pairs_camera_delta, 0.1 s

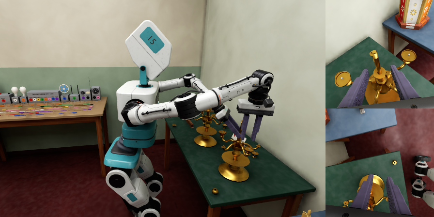R 371 123 811, -1 91 41, -98 -8 15, 32. L 429 139 1044, 62 78 -5, -44 30 -85, 54. Base. Camera 741, 2 -94 -34

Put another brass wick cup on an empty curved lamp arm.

L: position x=-3 y=-7 z=+1 rotation rx=+0.0 ry=-0.1 rz=+0.1 | base forward=+0 left=+0 turn_left=+0.0
